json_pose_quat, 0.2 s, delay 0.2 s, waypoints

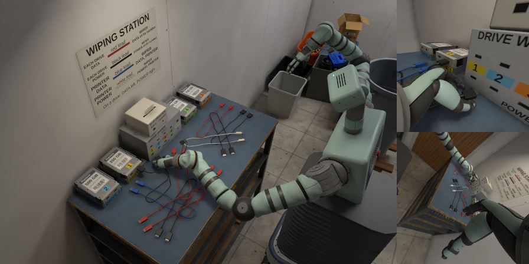R 420 -308 234, 16 -8 -98, 42 91 0, 81, tips 13 -10 103, 18 89 104, 3 90 105. L 757 377 10, 69 -38 -62, -48 -88 0, 20, tips 14 -17 105, 13 -63 105, 5 -37 63. Base. Camera 100 1050 1132, 39 -58 -71, -84 -55 0
{"right": {"position": [0.420, -0.308, 0.234], "rotation": [0.085, 0.215, 0.973, -0.021], "gripper": 0.081, "thumb": [0.013, -0.010, 0.103], "index": [0.018, 0.089, 0.104], "middle": [0.003, 0.090, 0.105]}, "left": {"position": [0.757, 0.377, 0.010], "rotation": [0.108, 0.871, -0.224, 0.423], "gripper": 0.020, "thumb": [0.014, -0.017, 0.105], "index": [0.013, -0.063, 0.105], "middle": [0.005, -0.037, 0.063]}, "base": [0.000, 0.000, 0.000]}

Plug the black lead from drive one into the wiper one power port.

{"right": {"position": [0.421, -0.308, 0.234]}, "left": {"rotation": [0.104, 0.872, -0.225, 0.421], "gripper": 0.011, "thumb": [0.013, -0.022, 0.105], "index": [0.013, -0.056, 0.105]}}
